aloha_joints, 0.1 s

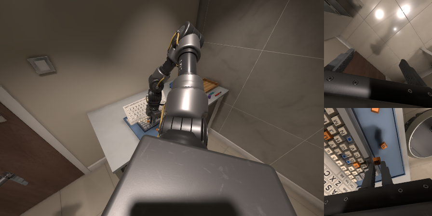R joints -9 118 -40 124 -28 4 67, 278 -550 76, 9 11 -99, -75 66 0, 14. L joints 56 -21 -14 57 0 -115 25, 642 -7 117, 0 0 -100, 0 100 0, 110. Torso joints 691. Head -74 39. Camera 74 -82 618, 22 -74 -63, -96 -28 0
[0.969, -0.367, -0.243, 0.992, 0.002, -2.006, 0.435, 1.00, -0.151, 2.055, -0.701, 2.160, -0.484, 0.064, 1.165, 0.13, 0.691, -1.288, 0.686]

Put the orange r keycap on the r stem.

[0.971, -0.367, -0.242, 0.994, 0.002, -2.009, 0.435, 1.00, -0.237, 2.074, -0.627, 2.058, -0.498, 0.197, 0.737, 0.11, 0.690, -1.288, 0.686]
